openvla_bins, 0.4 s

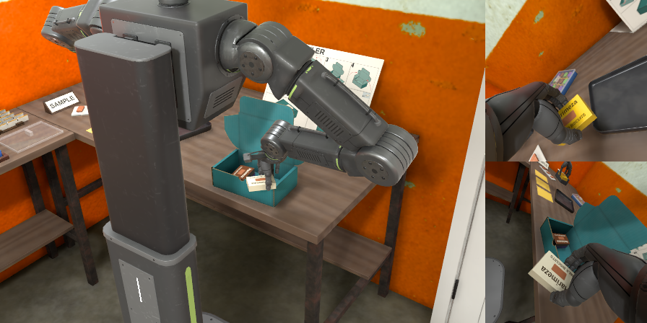R 62 50 1396, 3 86 51, -19 -50 85, 42, tips 13 9 104, 18 63 105, 3 63 105, -10 63 102, -23 59 92. L -367 -242 1906, 11 76 64, -46 61 -65, 42, tips 13 -10 105, 18 -64 105, 3 -64 105, -10 -64 102, -23 -60 92. Base. Camera 879, -3 -86 -51

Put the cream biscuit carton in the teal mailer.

127 127 129 128 128 128 86 128 128 128 128 128 128 128 128 128 128 128 128 128 128 128 127 128 130 128 128 128 85 128 128 128 128 128 128 128 128 128 128 128 128 128 128 128 125 120 129
